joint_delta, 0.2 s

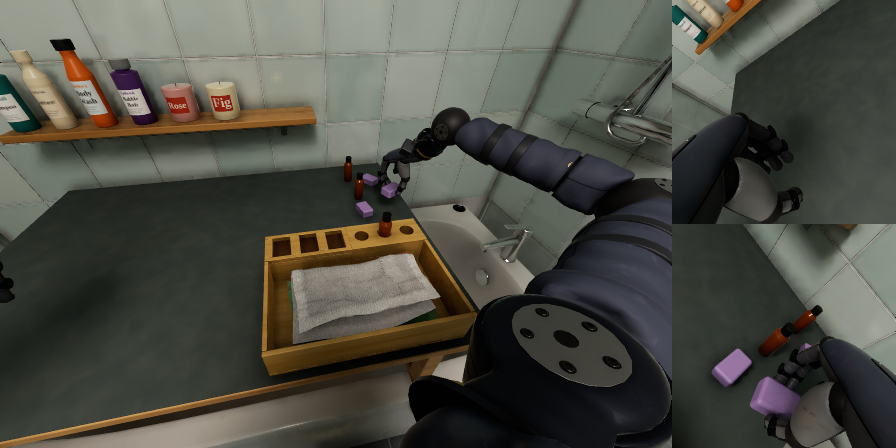R joints 77 94 -72 97 88 -57 6, 485 -550 88, 3 0 -100, 100 -4 3, 29, tips 15 24 124, 24 68 126, 7 69 125, -10 42 56, -22 42 51. L joints 109 52 -84 118 81 -81 54, 501 163 192, 0 1 -100, -97 23 1, 26, tips 14 -26 124, 21 -68 125, 4 -68 125, -13 -68 122, -28 -70 109. Torso joints 540. Base. Head -39 40. Camera 116 -54 461, 59 -48 -64, -63 -78 0

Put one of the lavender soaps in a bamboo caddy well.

R512502520518537469451485t502515496i499492498m500494498r500500500l501499501 L500500500500500500500501t500500500i500501500m500501500r500501500l500501500 B500500500
